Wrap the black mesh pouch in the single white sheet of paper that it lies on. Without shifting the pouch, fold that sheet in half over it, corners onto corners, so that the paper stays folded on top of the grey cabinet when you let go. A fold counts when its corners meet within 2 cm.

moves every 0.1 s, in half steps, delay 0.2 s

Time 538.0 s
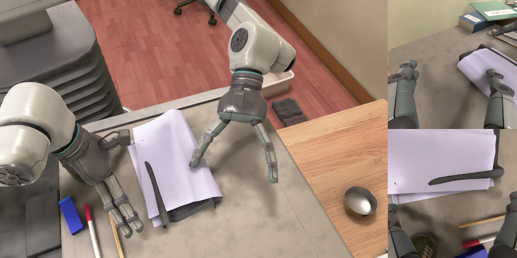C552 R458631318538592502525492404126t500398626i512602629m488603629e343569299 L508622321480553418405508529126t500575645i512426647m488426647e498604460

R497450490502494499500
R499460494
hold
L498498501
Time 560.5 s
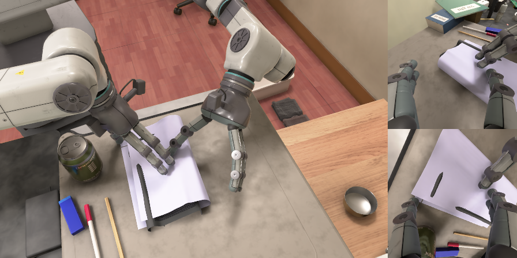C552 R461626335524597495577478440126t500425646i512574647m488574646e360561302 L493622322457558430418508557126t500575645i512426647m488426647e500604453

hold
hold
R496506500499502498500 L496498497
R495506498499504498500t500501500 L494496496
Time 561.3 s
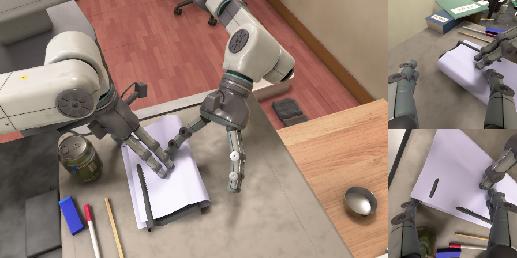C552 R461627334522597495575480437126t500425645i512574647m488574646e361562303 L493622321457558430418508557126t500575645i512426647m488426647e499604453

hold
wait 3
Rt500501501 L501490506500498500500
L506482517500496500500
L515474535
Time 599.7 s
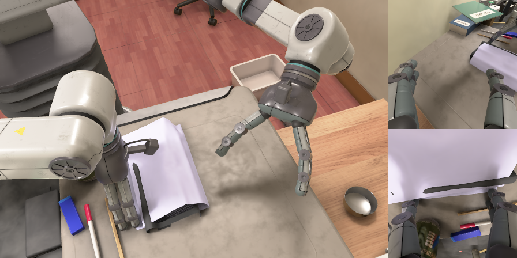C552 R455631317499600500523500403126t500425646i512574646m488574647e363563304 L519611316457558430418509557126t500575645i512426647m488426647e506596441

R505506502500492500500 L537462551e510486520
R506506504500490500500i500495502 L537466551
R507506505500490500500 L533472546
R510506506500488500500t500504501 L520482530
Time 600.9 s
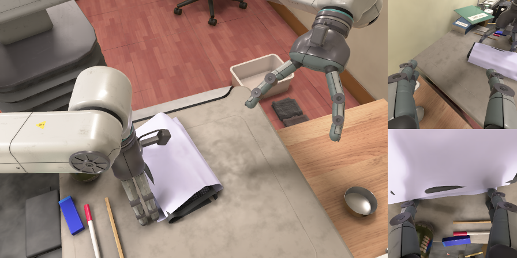C552 R460631318498600499541500409126t500426645i512574647m488574647e369562307 L532600332457558430418508557126t500575645i512426647m488426647e510590450

R507504505500490500500t500502502 L498498501
R507506505500492500500
R505506506500494500500
R503506505500496500500t500503501
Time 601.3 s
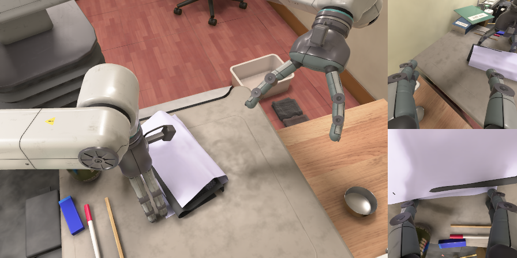C552 R463631319499600499548500412126t500425645i512574647m488574647e371562308 L532600332457558430418508557126t500575645i512426647m488426647e510590450

R502506504500496500500
hold
hold
hold
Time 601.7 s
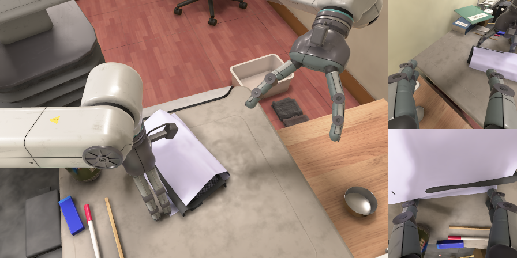C552 R464631320499600499551500414126t500425646i512574647m488574647e372562309 L532600332457558430418508557126t500575645i512426647m488426647e510590450

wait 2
R496498502
R494486501499500498500
R487468493501500493500
R481450485505500488500t500501500i500499500
R481446480510500484500t500498499i500503499
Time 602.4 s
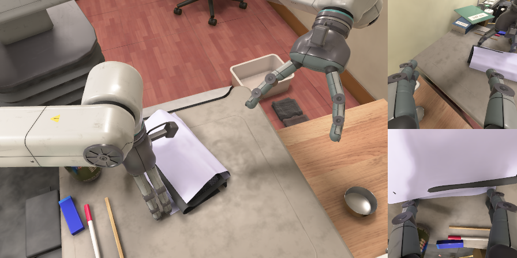C552 R464631320499600499551500414126t500426646i512572648m488574647e372562308 L533600332457558430418508557126t500575645i512426647m488426647e510590451

R486452480512500480500
R487456480514500479500i500503499
R488456481516502478500
R490456480516500478500
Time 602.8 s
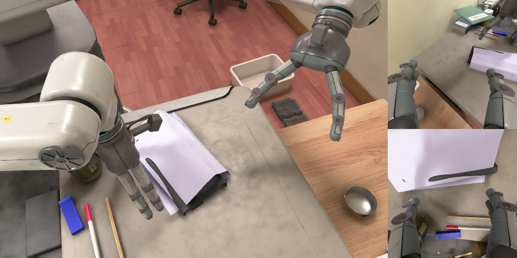C552 R462621316510599504551499414126t500426646i512572647m488574647e362560303 L532600332457558430418509557126t500575645i512426647m488426647e510590451

R490456480517500476500
R488458481517500476500
R488460481518500477500
R491474487511500486500
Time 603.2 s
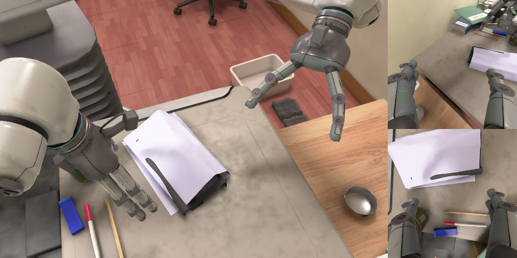C552 R461614313522597513551500414126t500425646i512573647m488574647e352562300 L532600332457558430418508557126t500575645i512426647m488426647e510590451

hold
hold
hold
hold
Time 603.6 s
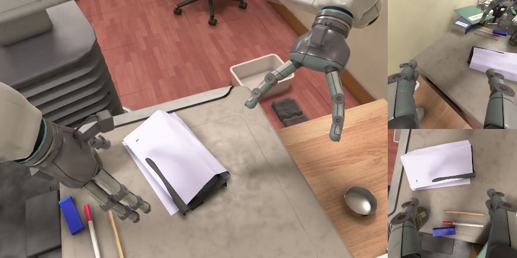C552 R459607310535591522551501414126t500425646i512574647m488574647e345564298 L532600332457558430418508557126t500575645i512426647m488426647e510590451

hold
R497512513496496509500 L492512497500494500500
R497526521490494521500 L490526494500488500500
R499534530487492527500 L487536493500484500500
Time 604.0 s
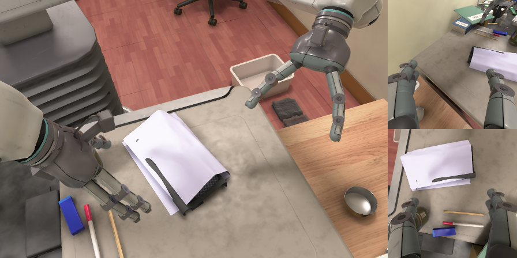C552 R459608310534591522551502414126t500425646i512574647m488574647e345564298 L532600332457558430418508557126t500575645i512426647m488426647e510590451

R498534526486494525500 L489534492500482500500
R497536529484494522500 L487534493500482500500
R495538530483494520500 L487532491499482498500
R494540532483492520500 L487534491499482498500
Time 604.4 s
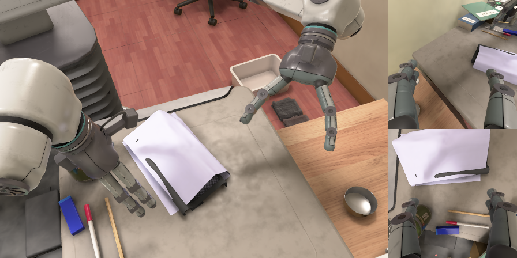C552 R459614315519597516555503416126t500425646i512574647m488574647e354561300 L531607330464558427413508549126t500575645i512426647m488426647e508593454

R496542531485494519500 L488536490500482500500
R499542530489494519500 L489536492500482500500
R505542522492492515500 L487536491500484500500
R503532514497494511500 L482538487
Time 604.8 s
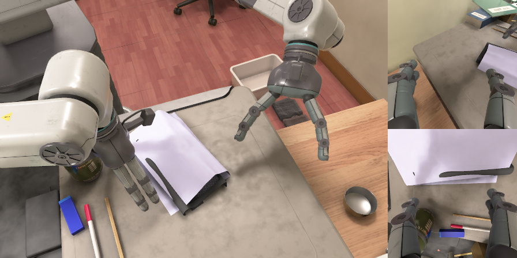C552 R458623321504600505558502418126t500425646i512574647m488574647e363561303 L529614328474558423408508537126t500575645i512426647m488426647e505596458

R502522508500496504500 L477542482500496500500
R500510500 L478532484
R498502501 L483516489
L487506491
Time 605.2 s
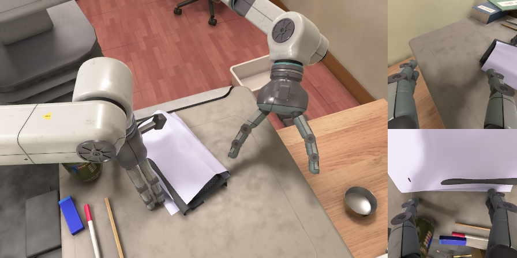C552 R459631324496600502561504421126t500425646i512574647m488574647e369562307 L526624325480558421405508530126t500575645i512426647m488426647e503599458

L487504491
L485504492
L485502492
L486504494
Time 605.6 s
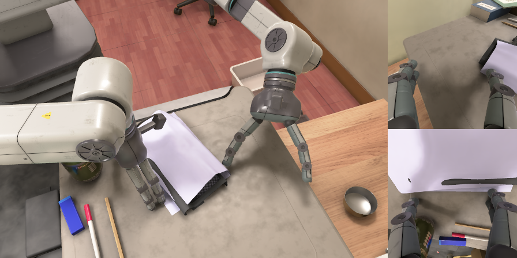C552 R459631324496600502561504421126t500425646i512574647m488574647e369562307 L523626323480558421405508530126t500575645i512426647m488426647e502601457

L488504495
L491506496
L494506496e490512489
L496506500e491512491
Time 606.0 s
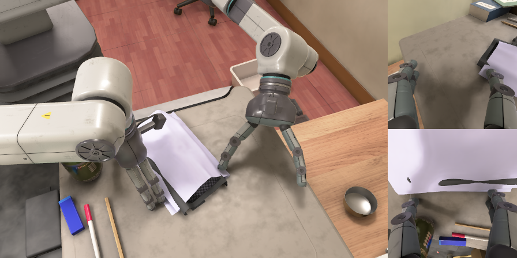C552 R459631324496600502561504421126t500425646i512574647m488574647e369562307 L521628321480558421405508530126t500575645i512426647m488426647e501602456

L496506502e495508494
L498502501
hold
L502488504
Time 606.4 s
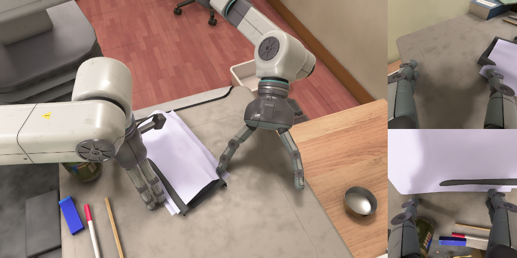C552 R459631324496600502561504421126t500425646i512574647m488574647e369562307 L521630321480558421405508530126t500575645i512426647m488426647e500603456

Ri500499500 L504478512
L507472523
L508474534
L503476546
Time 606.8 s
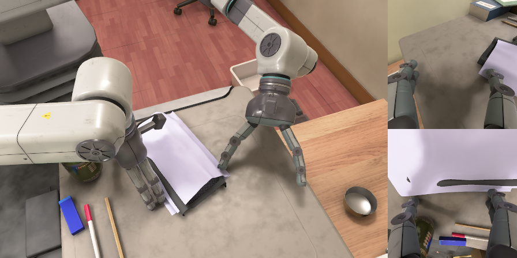C552 R459631324496600502561504421126t500425645i512574646m488574647e369562307 L521627322480558421405508530126t500575645i512426647m488426647e500603456

L495480547
Ri500499501 L492486533
L496492513
hold
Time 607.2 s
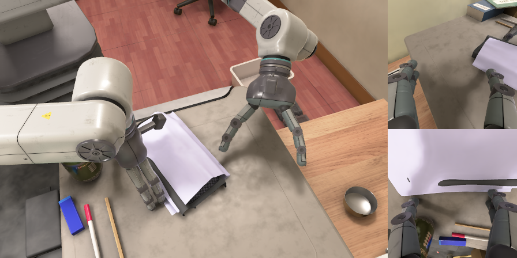C552 R459631324496600502561504421126t500425645i512574646m488574647e369562307 L522623331480558421405508530126t500575645i512426647m488426647e501600464

hold
hold
Ri500498501
hold
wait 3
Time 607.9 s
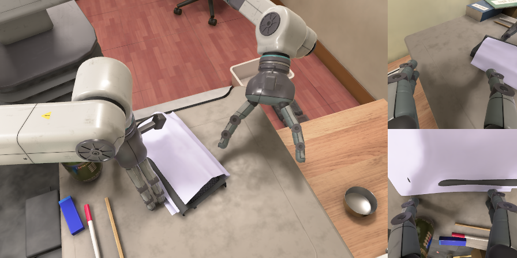C552 R459631324496600502561504421126t500425645i512574647m488574647e369562307 L522623332480558421405508530126t500575645i512426647m488426647e501599466

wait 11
Rm500499501
hold
hold
hold
Ri500498500
hold
hold
Rm500500499
Ri500498501
hold
hold
hold
hold
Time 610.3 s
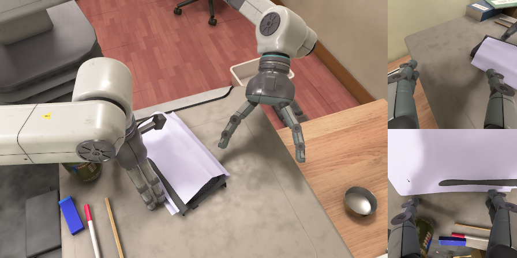C552 R459631324496600502561504421126t500425645i512574646m488574646e369562307 L522623331480558421405508530126t500575645i512426647m488426647e501599466

Ri500498502
hold
Rm500500501
Ri500497501
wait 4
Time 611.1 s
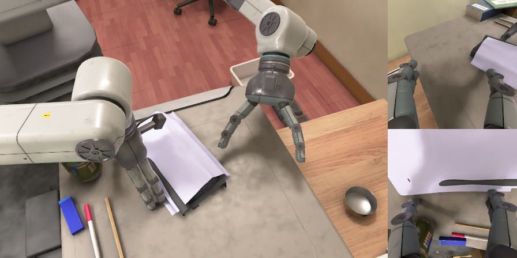C552 R459631324497600502561503421126t500425645i512574647m488574647e369562307 L522623332480558421405508530126t500575645i512426647m488426647e501599466

Rm500500499
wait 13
Ri500498500
hold
hold
hold
Ri500497501m500500501
hold
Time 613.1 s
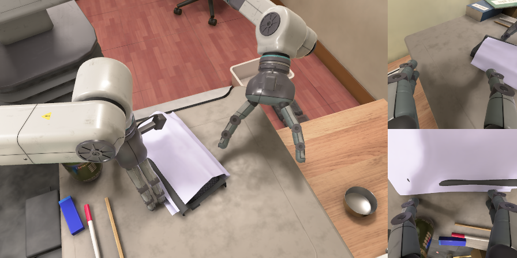C552 R459631324496600502561504421126t500425645i512574646m488575646e369562307 L522623331480558421405508530126t500575645i512426647m488426647e501599466

Ri500497502
hold
Rm500499500
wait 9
L483504506
L471512510
L467516506
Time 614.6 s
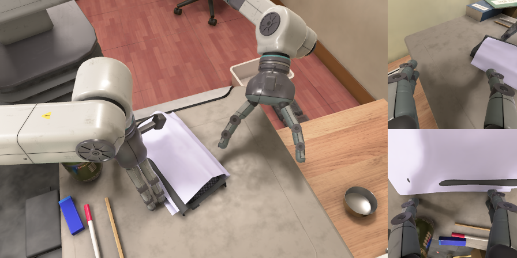C552 R459631324497600502561503421126t500425645i512574647m488574647e369562307 L522623332480558421405508530126t500575645i512426647m488426647e501599466

L473510496
L479508490
L484506490
L487508493
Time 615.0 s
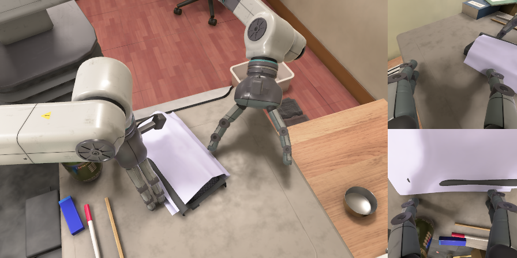C552 R459631324497600502561503421126t500425645i512574647m488574647e369562307 L516626332480558421405508530126t500575645i512426647m488426647e500600468

L489508497
L492508497
Rm500499500 L496506500
hold
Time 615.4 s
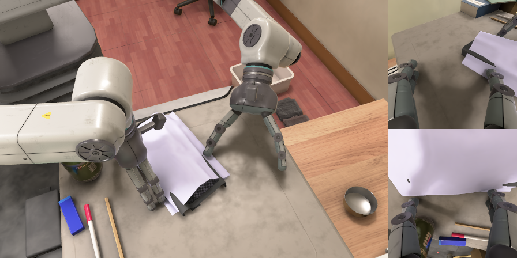C552 R459631324497600502561503421126t500425645i512574647m488574647e369562307 L514629330480558421405508530126t500575645i512426647m488426647e499601467

hold
L504488503
L508480507t500500501
R496492500501500502500m500500501 L519466515
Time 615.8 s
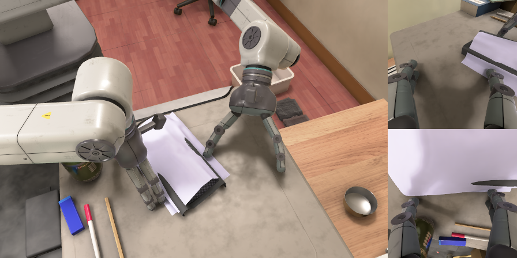C552 R459631324497600502561503421126t500425645i512574647m488574646e369562307 L514630330480558421405508530126t500575645i512426647m488426647e499602467

R495482498500502500500 L526458525
R495466489504508494500m500501500 L538440535
R496450479507512487500i500501500m500500499 L544426543
R497448472511512483500i500502499 L549416547t500500499e517468520
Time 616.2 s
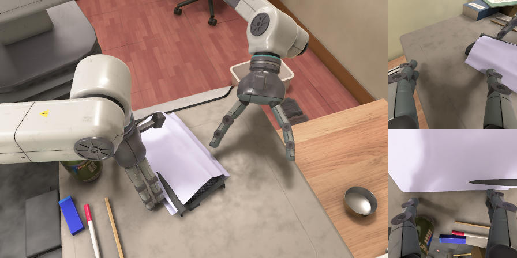C552 R459629323496600501561503421126t500425645i512572647m488574647e369562307 L518624333480558421405508530126t500575646i512426647m488426647e501599469

R499452476512510480500 L543422545
R500458473511510478500 L537436537
R501458475513508478500 L526454525
R499458476513506478500m500500501 L512476514
